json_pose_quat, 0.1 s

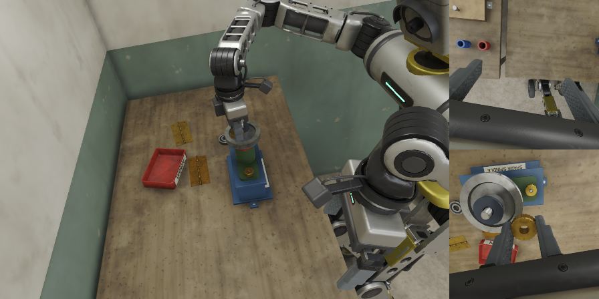R 453 -120 1031, 0 0 -100, -2 100 0, 31. L 387 309 1168, 27 -7 -96, -26 -97 0, 110. Base. Camera 543 540 1648, -5 -70 -71, -97 21 -14
{"right": {"position": [0.453, -0.120, 1.031], "rotation": [0.002, 0.011, -1.000, 0.001], "gripper": 0.031}, "left": {"position": [0.387, 0.309, 1.168], "rotation": [0.017, 0.982, -0.128, 0.138], "gripper": 0.110}, "base": [0.000, 0.000, 0.000]}

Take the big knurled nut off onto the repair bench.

{"right": {"position": [0.469, -0.083, 0.996], "rotation": [0.000, 0.011, -1.000, -0.001], "gripper": 0.021}, "left": {"position": [0.387, 0.310, 1.168]}}
